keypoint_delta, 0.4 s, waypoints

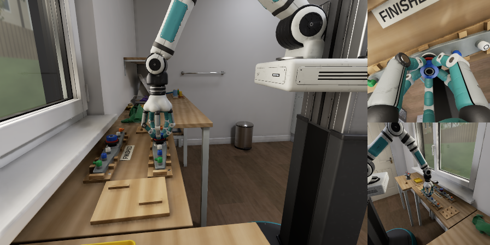R -94 231 709, 0 100 -1, 93 0 36, 30, tips 0 -22 146, 22 -7 147, 14 19 146, -14 19 146, -20 -7 146. Base. Camera 300, 0 25 97, 100 0 0

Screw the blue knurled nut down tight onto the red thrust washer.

R501501501512500509487500489t500513494i481507490m488487491r512486491l517504491 B500500500
